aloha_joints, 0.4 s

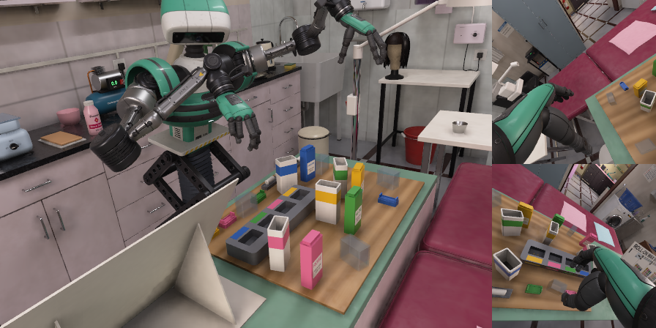R joints 64 59 -37 140 54 -113 75, 419 -207 206, 1 1 -100, 95 -31 1, 53, tips 15 13 124, 24 81 126, 6 81 125, -10 40 66, -21 39 60. L joints 116 42 -73 89 75 -93 45, 584 168 365, 1 -1 -100, -100 0 -1, 96, tips 15 12 123, 21 -106 124, 4 -106 125, -13 -107 122, -28 -104 102. Torso joints 210. Base. Camera 997 -918 546, -58 71 -40, 79 60 -9
[2.022, 0.731, -1.268, 1.561, 1.303, -1.615, 0.786, 1.00, 0.015, 0.012, 0.123, 0.021, -0.106, 0.124, 0.004, -0.106, 0.125, -0.013, -0.107, 0.122, -0.028, -0.104, 0.102, 1.114, 1.023, -0.638, 2.450, 0.944, -1.964, 1.302, 0.55, 0.015, 0.013, 0.124, 0.024, 0.081, 0.126, 0.006, 0.081, 0.125, -0.010, 0.040, 0.066, -0.021, 0.039, 0.060, 0.210, 0.000, 0.000, 0.000]

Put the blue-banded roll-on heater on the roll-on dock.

[2.021, 0.731, -1.268, 1.560, 1.303, -1.614, 0.785, 1.00, 0.015, 0.012, 0.123, 0.021, -0.106, 0.124, 0.004, -0.106, 0.125, -0.013, -0.107, 0.122, -0.028, -0.104, 0.102, 1.561, 0.740, -1.224, 2.257, 0.941, -2.007, 1.741, 0.55, 0.015, 0.013, 0.124, 0.024, 0.081, 0.126, 0.006, 0.081, 0.125, -0.010, 0.040, 0.066, -0.021, 0.039, 0.059, 0.210, 0.000, 0.000, 0.000]
